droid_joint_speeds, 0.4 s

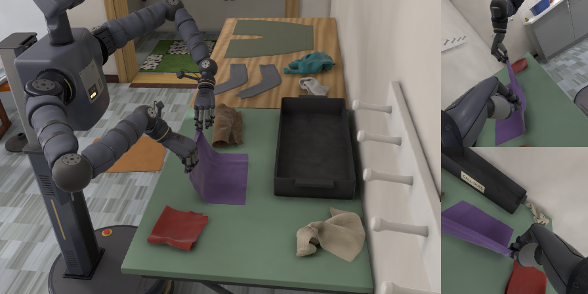R joints 74 56 -86 132 41 -75 82, 459 -156 145, 0 10 -99, 100 2 0, 0, tips 13 44 124, 22 50 125, 2 48 124, -13 47 122, -28 49 109. L joints 105 49 -130 108 -25 29 102, 445 103 130, -6 -25 -97, -9 97 -25, 0, tips 12 -47 123, 22 -51 126, 8 -56 128, -13 -47 122, -27 -49 110. Torso joints 704. Base. Camera 801 -1345 1019, -16 82 -55, 99 15 -6

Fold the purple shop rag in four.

[0.01, -0.02, 0.01, -0.08, 0.06, 0.04, -0.05, 1.00, 0.000, 0.000, 0.000, 0.000, 0.000, 0.000, 0.000, 0.000, 0.000, 0.000, 0.000, 0.000, 0.000, 0.000, 0.000, -0.03, -0.03, 0.03, -0.07, 0.02, 0.03, -0.02, 1.00, 0.000, 0.000, 0.000, 0.000, 0.000, 0.000, 0.000, 0.000, 0.000, 0.000, 0.000, 0.000, 0.000, 0.000, 0.000, 0.000, 0.000, 0.000, 0.000]
